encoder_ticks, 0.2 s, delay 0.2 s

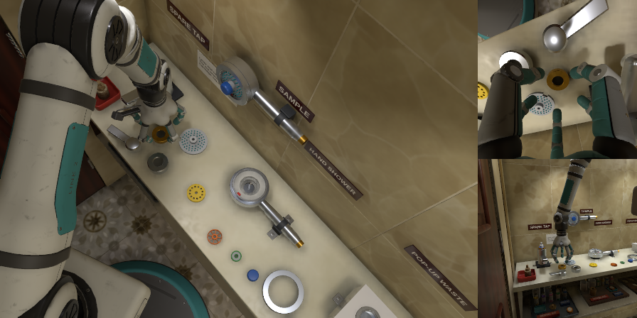R joints -14 59 98 0 23 20, 566 124 64, 0 0 -100, 99 -12 0, 76, tips 0 -46 146, 44 -15 146, 27 37 146, -28 37 146, -44 -15 147. Torso joints 855. Camera 140 -204 1073, 39 8 -92, 41 -91 10
1893,2716,3162,2049,2312,2279,76,0,-46,146,44,-15,146,27,37,146,-28,37,146,-44,-15,147,855

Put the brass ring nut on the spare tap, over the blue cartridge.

1893,2725,3157,2049,2307,2279,76,0,-46,146,44,-15,146,27,37,146,-27,37,146,-43,-14,147,855
